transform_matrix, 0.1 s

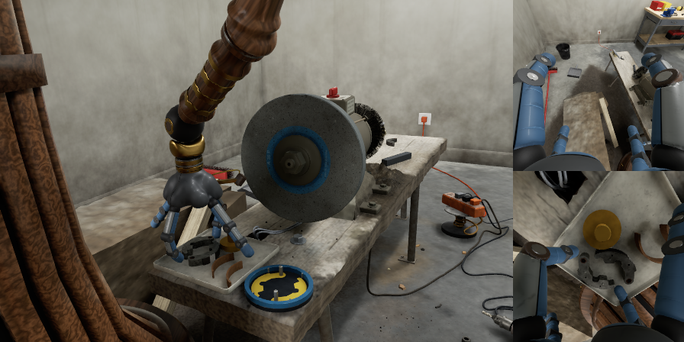R 280 -246 24, 1 0 -100, -89 46 -1, 104, tips 0 -62 178, 146 0 158, -1 62 179, -146 0 158. L 642 195 725, 66 -56 -50, -13 -74 66, 195, tips 0 110 179, 110 0 179, 0 -110 179, -110 0 179. Base. Camera -519 -509 451, 94 14 -30, 13 -99 -6
right matrix: -0.465 -0.886 0.006 0.280 -0.886 0.465 0.000 -0.246 -0.003 -0.005 -1.000 0.024; gripper: 0.104; thumb: 0.000 -0.062 0.178; index: 0.146 0.000 0.158; middle: -0.001 0.062 0.179; ring: -0.146 0.000 0.158
left matrix: 0.737 -0.130 0.663 0.642 0.373 -0.739 -0.560 0.195 0.563 0.660 -0.497 0.725; gripper: 0.195; thumb: 0.000 0.110 0.179; index: 0.110 0.000 0.179; middle: 0.000 -0.110 0.179; ring: -0.110 0.000 0.179
base: 0.000 0.000 0.000

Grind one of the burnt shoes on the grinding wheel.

right matrix: -0.465 -0.886 0.003 0.280 -0.886 0.465 -0.002 -0.247 0.000 -0.003 -1.000 0.023; gripper: 0.097; thumb: 0.000 -0.058 0.178; index: 0.145 0.000 0.158; middle: 0.000 0.057 0.179
